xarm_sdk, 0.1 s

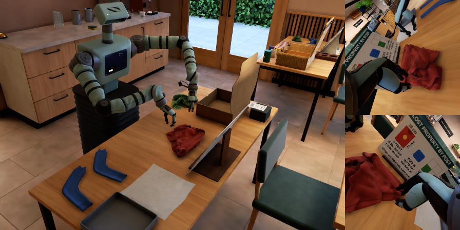R 544 -48 137, 1 0 -100, 100 1 1, 18, tips 9 24 103, 22 55 108, 2 54 107. L 552 159 142, 0 0 -100, -59 81 0, 17, tips 11 -24 105, 19 -53 108, 2 -54 107. Base. Camera 1300 -1157 968, -48 72 -50, 82 57 2
right.set_servo_cartesian([543.6, -47.6, 137.3, 179.6, -0.2, 90.4])
right.set_gripper_position(190)
right.move_thumb(9.2, 23.7, 102.9)
right.move_index(21.8, 54.6, 108.3)
right.move_middle(1.7, 54.1, 106.9)
left.set_servo_cartesian([551.5, 158.6, 142.1, 179.8, 0.0, -143.6])
left.set_gripper_position(179)
left.move_thumb(11.3, -24.0, 104.6)
left.move_index(19.4, -53.3, 108.1)
left.move_middle(1.7, -53.9, 106.8)
base.move(0.0, 0.0, 0.0)

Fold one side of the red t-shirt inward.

right.set_servo_cartesian([528.9, -34.3, 128.8, 180.2, 0.2, 90.4])
right.set_gripper_position(384)
right.move_thumb(10.0, 14.0, 103.0)
right.move_index(20.8, 65.5, 107.3)
right.move_middle(2.7, 63.1, 105.9)
left.set_servo_cartesian([548.9, 160.7, 142.5, 179.8, -0.1, -142.1])
left.set_gripper_position(400)
left.move_thumb(11.3, -13.7, 104.2)
left.move_index(18.4, -66.3, 107.1)
left.move_middle(2.7, -63.9, 105.8)
base.move(0.0, -0.1, 0.0)
